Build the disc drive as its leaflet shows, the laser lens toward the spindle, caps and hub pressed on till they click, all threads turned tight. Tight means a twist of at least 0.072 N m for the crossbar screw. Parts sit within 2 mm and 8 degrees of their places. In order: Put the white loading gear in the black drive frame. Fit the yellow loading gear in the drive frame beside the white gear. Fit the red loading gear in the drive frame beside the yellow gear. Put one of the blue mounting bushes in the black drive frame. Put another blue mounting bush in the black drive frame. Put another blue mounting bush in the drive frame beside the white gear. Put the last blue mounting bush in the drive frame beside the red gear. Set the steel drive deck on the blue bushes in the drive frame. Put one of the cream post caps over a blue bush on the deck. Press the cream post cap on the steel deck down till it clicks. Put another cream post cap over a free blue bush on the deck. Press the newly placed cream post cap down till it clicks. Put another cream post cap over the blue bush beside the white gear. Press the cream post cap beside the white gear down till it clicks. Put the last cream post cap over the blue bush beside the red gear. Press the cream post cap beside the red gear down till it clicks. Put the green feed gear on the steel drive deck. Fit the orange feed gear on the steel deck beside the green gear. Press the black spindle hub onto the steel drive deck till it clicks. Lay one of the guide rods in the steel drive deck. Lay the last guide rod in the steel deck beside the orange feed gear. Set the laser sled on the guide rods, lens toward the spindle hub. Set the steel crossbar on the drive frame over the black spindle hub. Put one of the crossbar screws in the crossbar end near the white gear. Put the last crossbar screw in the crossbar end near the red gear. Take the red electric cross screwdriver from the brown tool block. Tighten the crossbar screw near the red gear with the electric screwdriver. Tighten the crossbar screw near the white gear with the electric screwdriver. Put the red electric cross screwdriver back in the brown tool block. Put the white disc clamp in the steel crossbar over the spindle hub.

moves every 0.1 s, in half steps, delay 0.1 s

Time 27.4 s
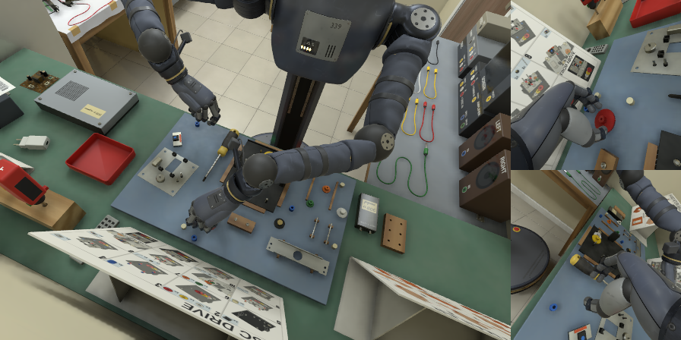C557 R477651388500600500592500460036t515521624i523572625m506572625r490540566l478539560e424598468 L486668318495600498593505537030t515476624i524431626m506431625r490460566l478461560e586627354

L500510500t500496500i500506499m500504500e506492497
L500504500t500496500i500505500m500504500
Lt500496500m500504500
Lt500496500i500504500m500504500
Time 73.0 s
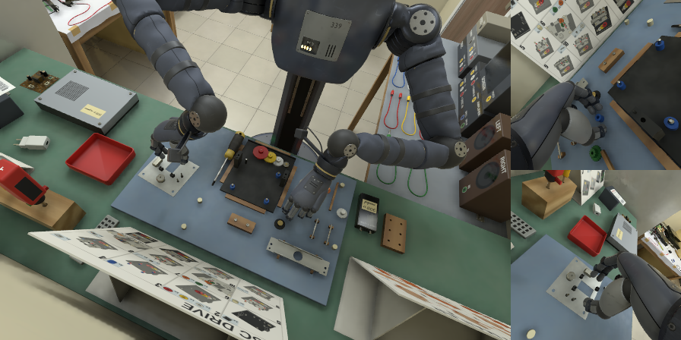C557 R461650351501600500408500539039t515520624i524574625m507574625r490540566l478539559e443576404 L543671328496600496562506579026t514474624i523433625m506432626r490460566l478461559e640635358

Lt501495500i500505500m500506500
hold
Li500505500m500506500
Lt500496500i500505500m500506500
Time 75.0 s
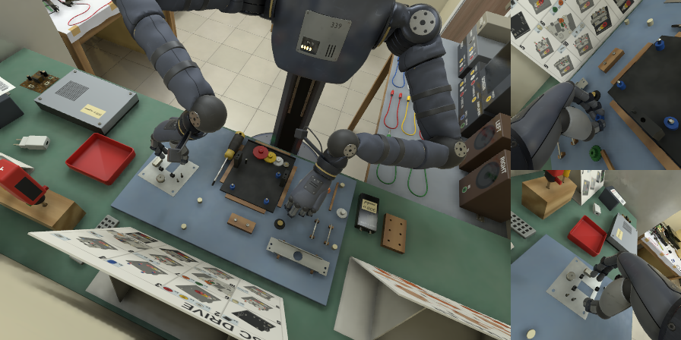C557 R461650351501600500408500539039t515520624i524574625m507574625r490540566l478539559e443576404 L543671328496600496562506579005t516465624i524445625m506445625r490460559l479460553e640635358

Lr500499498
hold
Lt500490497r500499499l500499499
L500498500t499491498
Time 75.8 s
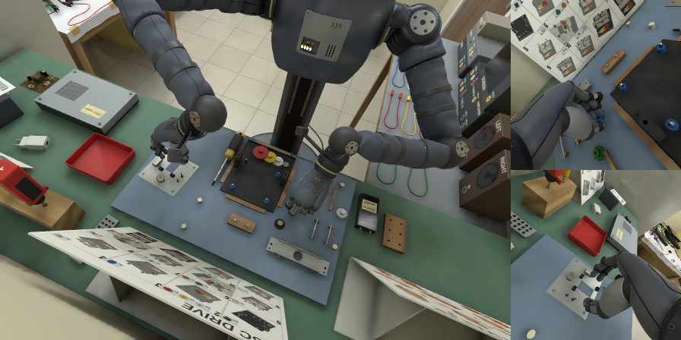C557 R461650351501600500408500539039t515520624i524574625m507574625r490540566l478539559e443576404 L543667328496600496561506579005t515465625i524445625m506445626r490458556l478458551e640634357

L475442529500478500500r500499500
R498500500 L456448547500470500500
L441466562500468500500e397506481
L434484570500466498500e384510490
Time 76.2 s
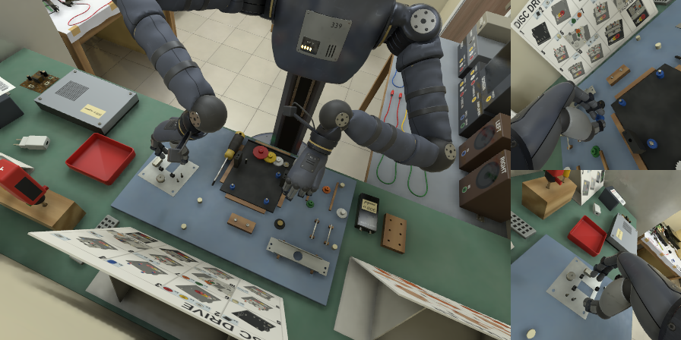C557 R461650351501600500408500539039t515520624i524574625m507574625r490540566l478539559e443576404 L537656336496600495545506589005t516465624i524445625m507445626r490457556l478458551e629633353

L432496572500466498500e379504497
L432500572500468500500e383480496
L432502572500468500500e386452491
L436506569500468500500e389418487
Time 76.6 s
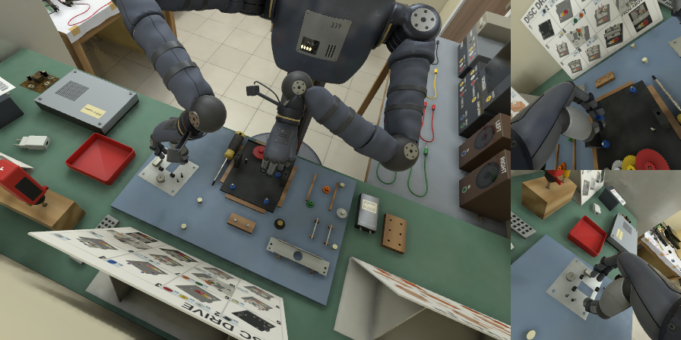C557 R461650351501600500408500539039t515520624i524574625m507574625r490540566l478539559e443576404 L522655352498600494522506597005t516465624i524445625m507445626r490457556l478458551e604633352

R500500500 L441516564500470500500e397410493
L454526549500474500500e420436505
L475534527e457480510
L492532510502496502500e485506509
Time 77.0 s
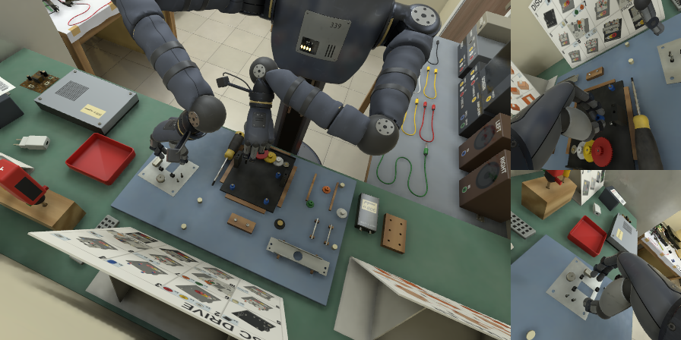C557 R461650351501600500408500539039t515520624i524574625m507574625r490540566l478539559e443576404 L511659364500600493502507600005t516465624i524445625m507445625r490457556l478458551e582617351

L500518502
hold
L500500500500500500500
hold
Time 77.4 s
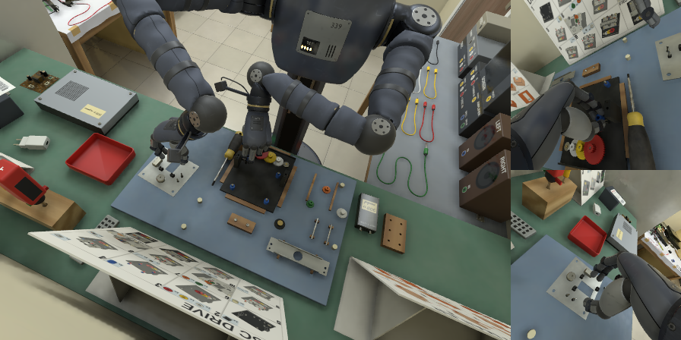C557 R461650351501600500408500539039t515520624i524574625m507574625r490540566l478539559e443576404 L510663364499600494501506600005t516465624i524445625m507445626r490457556l478458551e581618352

hold
L498504502504500497500
L496508503503500495500m499504498
L496508501
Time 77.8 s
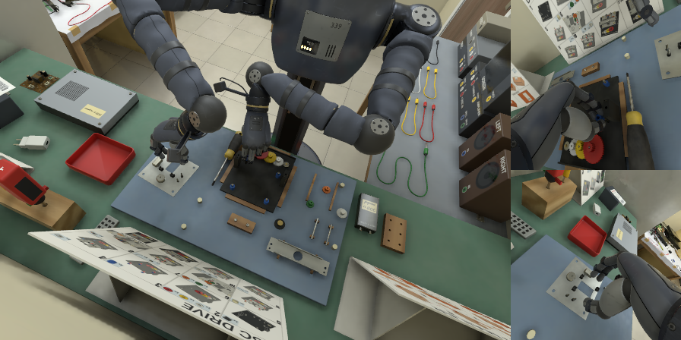C557 R461650351501600500408500539039t515520624i524574625m507574625r490540566l478539559e443576404 L510663365501600495501505600005t516465624i524445625m507445625r490457556l478458551e580618353

L498510500
L500510500t500493498
L502510500
L502510500
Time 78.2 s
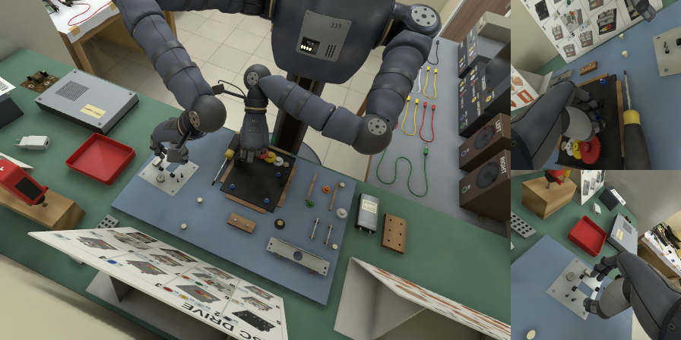C557 R461650351501600500408500539039t515520624i524574625m507574625r490540566l478539559e443576404 L510665365501600495501505600005t516465624i523445625m506445625r490457556l478458551e580619353

L500512500
L500510500
L500510500
L500510500
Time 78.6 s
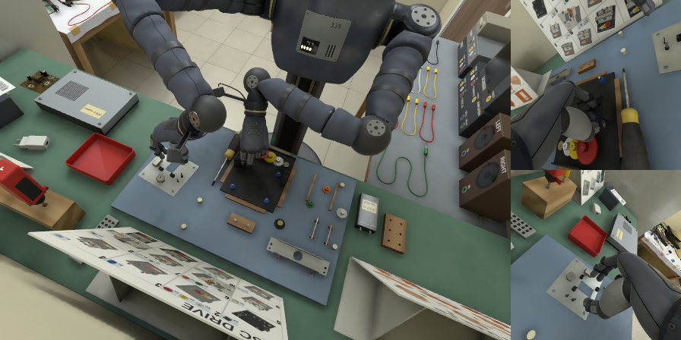C557 R461650351501600500408500539039t515520624i524574625m507574625r490540566l478539559e443576404 L510668365501600495501505600005t516465624i523445625m506445625r490457556l478458551e580620354

L500508500
hold
hold
R487514494500500502500 Lt499494498i500503499m500503499
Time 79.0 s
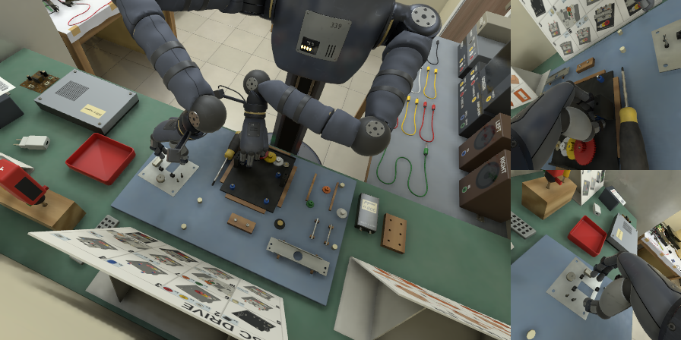C557 R461650351501600500408500539039t515520624i524574625m507574625r490540566l478539559e443576404 L510669365501600495501505600005t516465624i523445625m506445625r490457556l478458551e580621354

R471530489 Lt500497500i500501500m500501500
R458548484501500504500 Lt500501500i500499500m500499500
R452558483 L500496500t500502500i499498500m500498500
R465556486501500504500 L500488500t500503500i500497500m500497500
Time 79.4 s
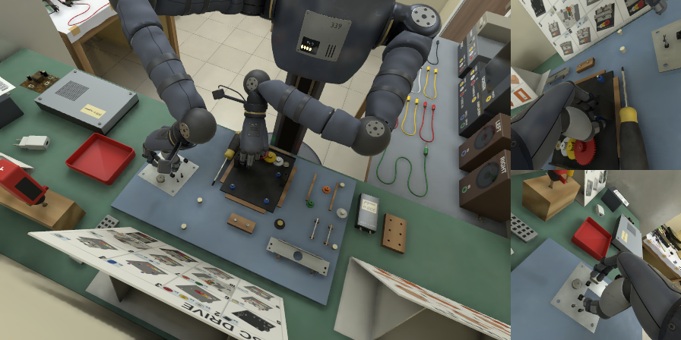C557 R454658349499600501408498539039t515520624i524574625m507574625r490540566l478539559e443579403 L510669365501600495501505600007t516466624i524444626m506444626r490457556l478458551e580621354

R480546494e506520489 L502476500t500504500i500496500m500496500
R493526497500500502500 L502458500t500510500i500488500m500488500r500502503l500501503
L502438500i500487500m500487500r500503504e492452489
L500418502502500500500r500502507l501502506e492412481
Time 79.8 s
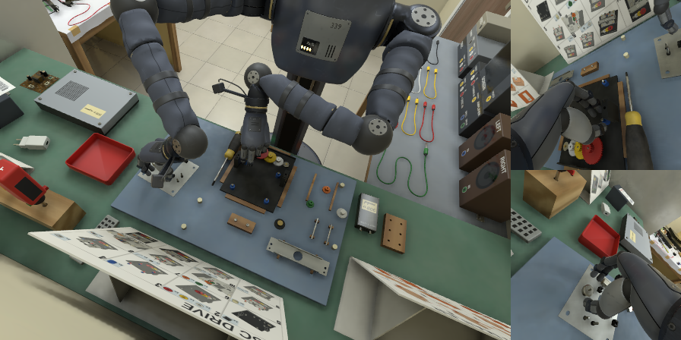C557 R450666347497600502408497540039t515520624i524574625m507574625r490540566l478539559e443584401 L510662365501600495501505600022t516473624i524436626m506436626r490458558l478459552e580619353

L502404498e496388480
R500500502e500500500 L514400487r500500504l500500503e513378481
L530406474502500500500r500500502l500500502e535378483
L553430455r500500502e564384484
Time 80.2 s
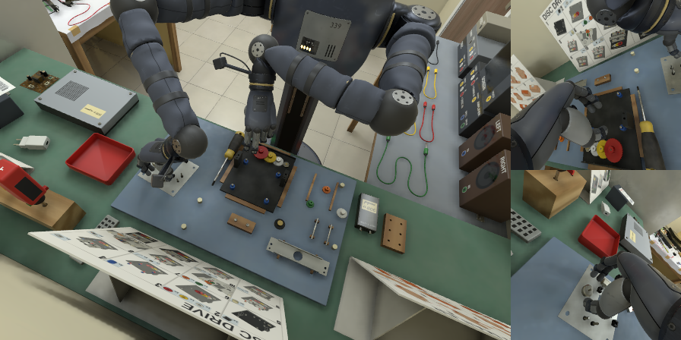C557 R450666348497600502408497540039t515520624i524574625m507574625r490540566l478539559e443584401 L512642363501600496501504600033t515477624i524429626m506429626r490460564l478460557e580596349

L568458440r500500502e589398485
L576480430502500502500l501500501e601430487
L578492428e605472486
L580498428502500500500e606498488
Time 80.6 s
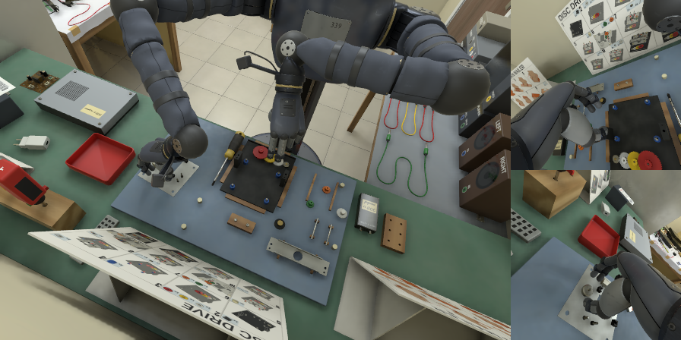C557 R450666348497600502408497540039t515520624i524574625m507574625r490540566l478539559e443584401 L526633349500600497501503600034t515478624i524429626m506428626r490460566l479461559e597575346

L578500428e603504495
L578500428e600506501
L578500428502500500500e599506507
L580500428e596520510
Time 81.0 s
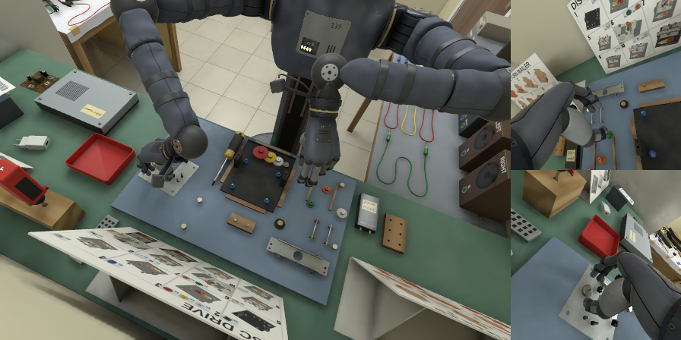C557 R450666347497600502408497540039t515520624i524574625m507574625r490540566l478539559e443584401 L543633333501600498501502600034t515478624i524429626m506428626r490460566l479461559e620575344

L580500428
L578502428500500500500
L578500430
L578500430500500500500
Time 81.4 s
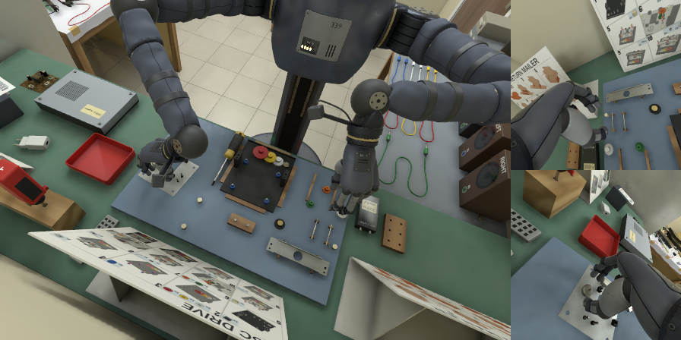C557 R450666347497600502408497540039t515520624i524574625m507574625r490540566l478539559e443584401 L560634317500600500501500600034t515478624i524429626m506428626r490460566l479461559e640579347

L573504433
L559512446e540510519
L542518463500500500500e529506515
L521512482
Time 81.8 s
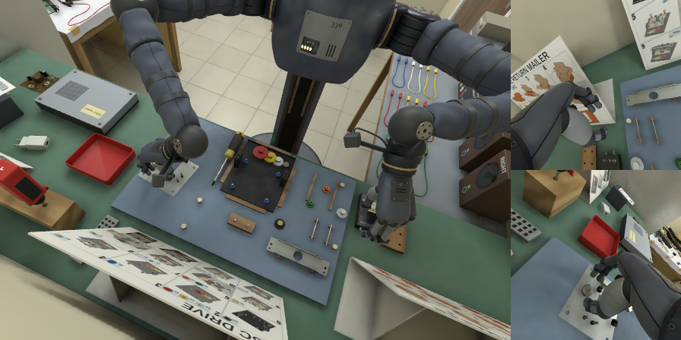C557 R450666347497600502408497540039t515520624i524574625m507574625r490540566l478539559e443584401 L575635304500600500501500600034t515478624i524429626m506428626r490460566l479461559e652583352

hold
hold
hold
hold
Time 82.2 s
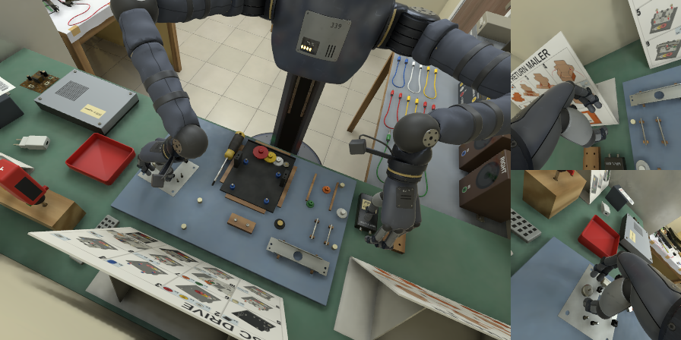C557 R450666347497600502408497540039t515520624i524574625m507574625r490540566l478539559e443584401 L576636303501600500501500600034t515478624i524429626m506428626r490460566l479461559e654583353

hold
R502514500500502500500
R502526502
R502522500
R500512500
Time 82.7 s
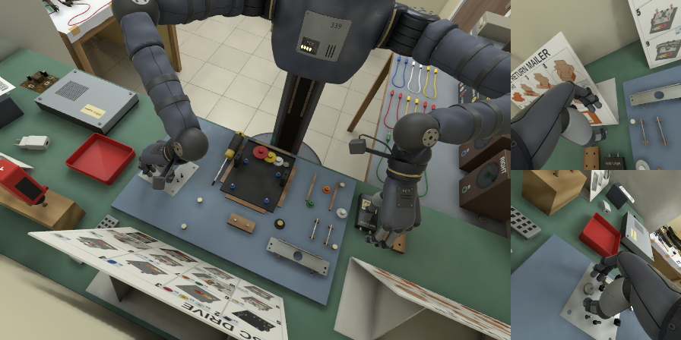C557 R450669348497600502409497540039t515520624i524574625m507574625r490540566l478539559e444586400 L576636303501600500501500600034t515478624i524429626m506428626r490460566l479461559e654583353

L500500500
R500502502
hold
hold
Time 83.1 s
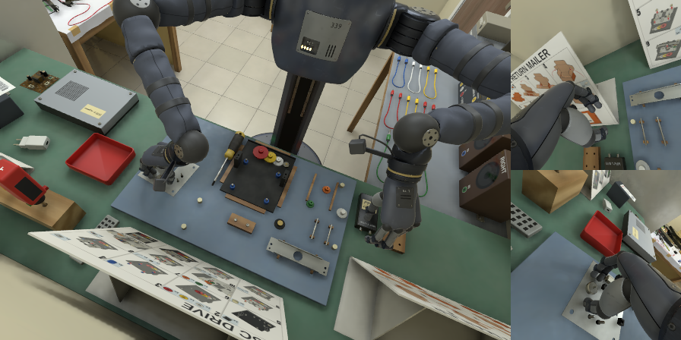C557 R450670348497600502409497540039t515520624i524574625m507574625r490540566l478539559e444586400 L576636303500600500501500600034t515478624i524429626m506428626r490460566l479461559e654583353

R500502500500502500500t500504500i500495500m500495500
hold
Ri500495500m500495500
R500504500t500504500i500495500m500495500
Ri500495500m500495500
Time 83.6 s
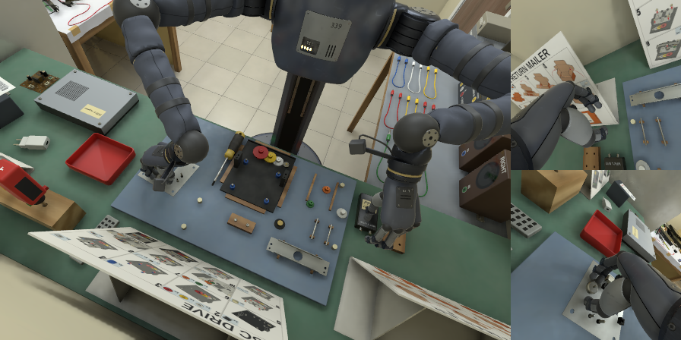C557 R450670347497600501409497541032t515522624i524568625m507569625r490540566l478539559e444587400 L576637303500600500501500600034t515478624i524429626m506428626r490460566l479461559e654583353

Rt500504500i500495500m500495500
Rt500504500i500495500m500499500
Rt500505500i500501500
Rt500505500i500501500
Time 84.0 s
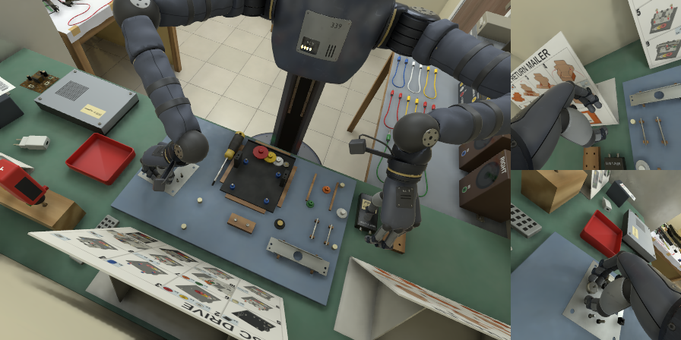C557 R450670347497600501409497541026t515524624i524564626m507565626r490540566l478539559e444587400 L576636303500600500501500600034t515478624i524429626m506428626r490460566l479461559e654583353

Rt500505500
Rt500506500
Rt500506500
Rt500506500
Rt500506500
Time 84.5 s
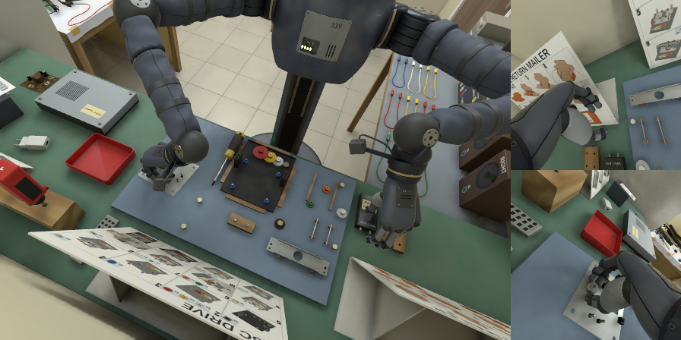C557 R451670347497600501409497541022t515529625i524565626m507566626r490540566l478539559e444587400 L576636303500600500501500600034t515478624i524429626m506428626r490460566l479461559e654583353

R498504500500500502500t500506500
Rt500507500
Rt501512496i499493498m499494498r500500499l501500499
Rt503523491i498488496m499488495r500500497l501500497
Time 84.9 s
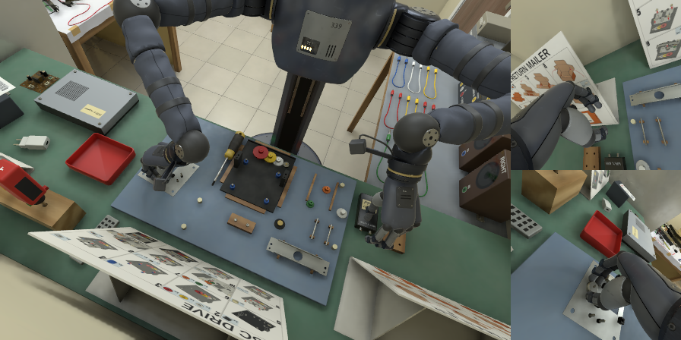C557 R451670347497600501409497541019t515532626i524565626m507566626r490540566l478539559e444586400 L577636303500600500501500600034t515478624i524429626m506428626r490460566l479461559e654583353

Rt504531485i497483494m499483492
Rt504530486r500500497
Rr500500497l501501498
R500500502l501501498
R500496502i498485495r500500497l500501498
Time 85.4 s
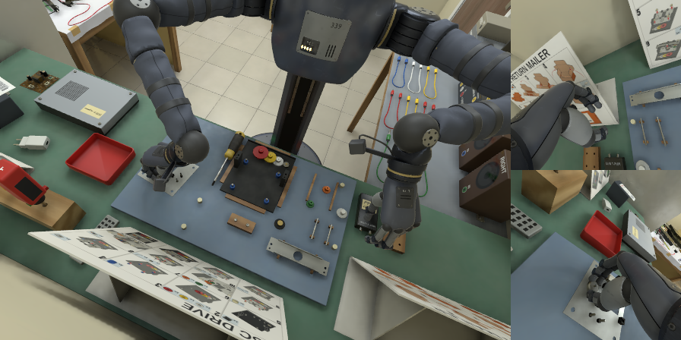C557 R450670347497600501409497541015t515535624i523563625m506565625r490540562l479539556e444587400 L576636303500600500501500600034t515478624i524429626m506428626r490460566l479461559e654583353

R498492500
R500484500t503529487r500501497l500500498
R500464500
R502442500500496500500r500501498l500501498
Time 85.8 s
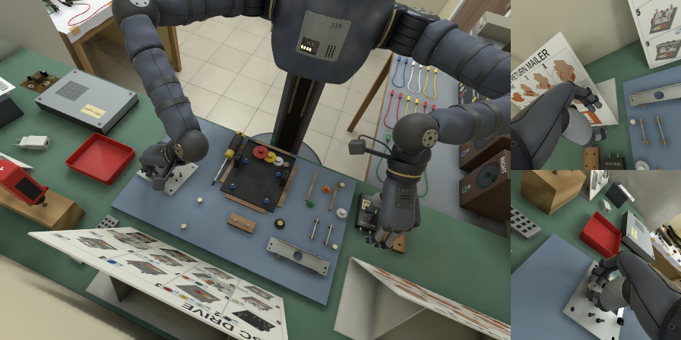C557 R450669348497600501409496541015t515535624i524563625m506565625r490540559l479540554e444586400 L576637303501600500501500600034t515478624i524429626m506428626r490460566l479461559e654583353

R504436501500478500500e488460523
R507442503500456500500e484456532
R517452505500442500500r500501499l500501499e482460536
R530464507500438500500
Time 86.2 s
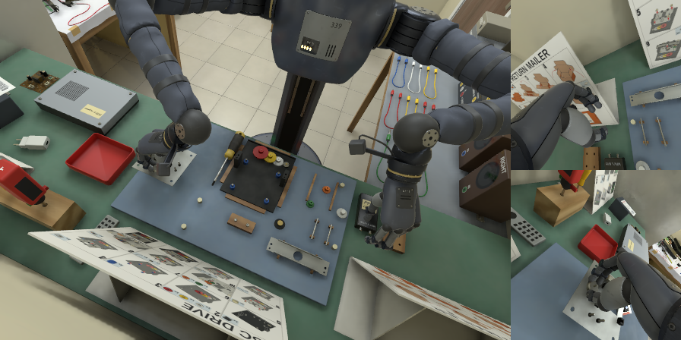C557 R451656347496600500403496525015t515535624i524563625m506565625r490541557l478541552e441578405 L576636303501600500501500600034t515478624i524429626m506428626r490460566l479461559e654583353

R540478507502436500500
R546488505502434500500t502529487r499501499
R548496507500436500500
R549500509500436500500
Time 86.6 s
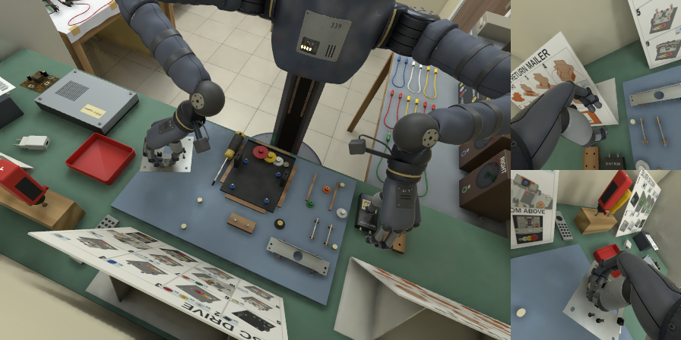C557 R459651349497600500403497477015t515535624i524563625m506565625r490542556l478542551e438574412 L576637303501600500501500600034t515478624i524429626m506428626r490460566l479461559e654583353

R549500509500436498500e478514533
R549498509500436498500
R546500507500436500500
R548500507500434500500
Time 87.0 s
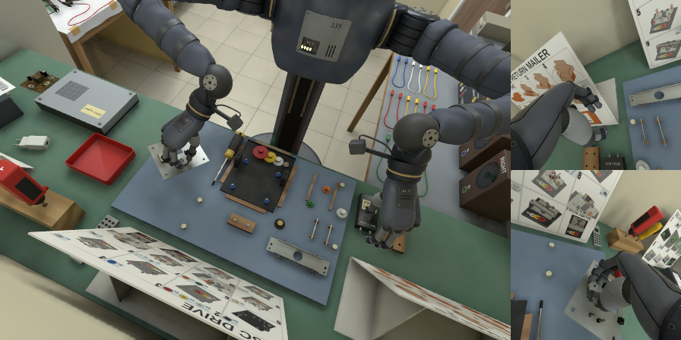C557 R470651350497600498425497434015t515535624i524563625m506565625r490542556l478542551e433575419 L576636303501600500501500600034t515478624i524429626m506428626r490460566l479461559e654583353

R549500509500434498500e488502531
R549498509500436498500
R549498509500436498500e485514529
R548500507500436500500e486524523
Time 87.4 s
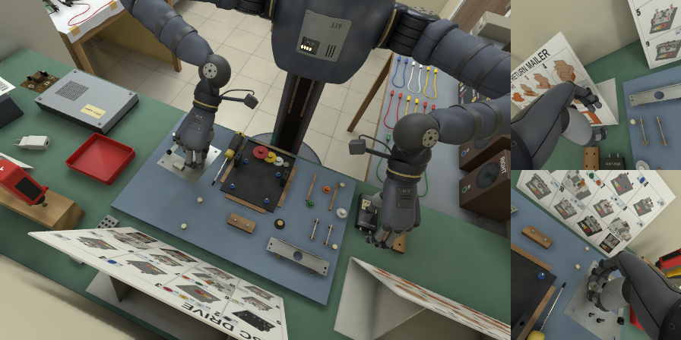C557 R481651352499600497466497406015t515535624i524563625m506565625r490542556l478542551e430576425 L576636303501600500501500600034t515478624i524429626m506428626r490460566l479461559e654583353

R546500507500436500500e493514516
R546500507500434498500e498498511
R548500507500434498500e499494504
R548498507500436500500e499504496
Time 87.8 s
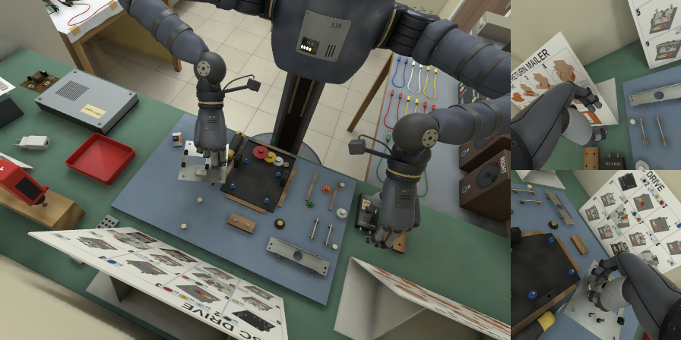C557 R491651353500600497515497401015t515535624i524563625m506565625r490542556l478542551e429578429 L576637303501600500501500600034t515478624i524429626m506428626r490460566l479461559e654583353

R548500507500436500500
R548500507500434500500
R548500507500434500500
R548498507500434500500
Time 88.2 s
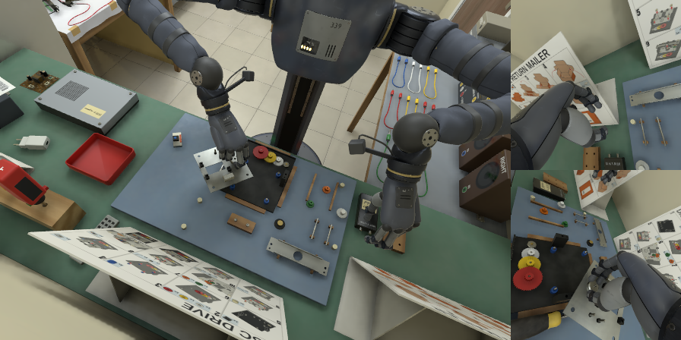C557 R502651355502600498560497420015t515535624i524563625m506565625r490542556l478542551e430578426 L576636303501600500501500600034t515478624i524429626m506428626r490460566l479461559e654583353

R548500507500434498500
R548506507500438498500
R549522509500452500500
R549540509500468500500
